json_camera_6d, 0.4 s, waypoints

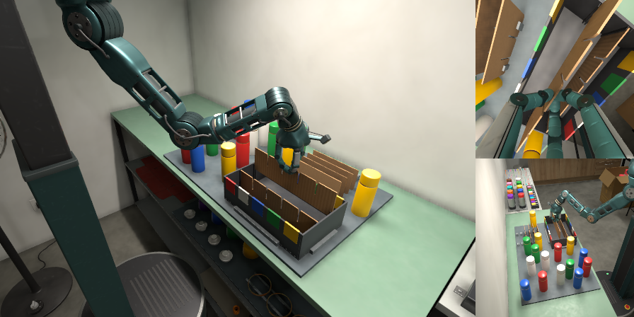R 162 33 835, 2 85 53, -78 35 -53, 0, tips 0 -10 152, 5 3 151, -5 3 151. Base. Camera 632, 0 -85 -52
{"arm": {"position": [0.162, 0.033, 0.835], "rotation": [0.630, 0.399, -0.666, -0.776, 0.348, -0.525], "gripper": 0.000, "thumb": [0.000, -0.010, 0.152], "index": [0.005, 0.003, 0.151], "middle": [-0.005, 0.003, 0.151]}, "base": [0.000, 0.000, 0.000]}

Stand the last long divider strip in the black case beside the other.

{"arm": {"position": [0.163, 0.058, 0.850], "rotation": [0.630, 0.400, -0.666, -0.776, 0.349, -0.525], "gripper": 0.022, "thumb": [0.000, 0.012, 0.138], "index": [-0.020, -0.012, 0.129], "middle": [0.020, -0.012, 0.129]}, "base": [0.000, 0.000, 0.000]}
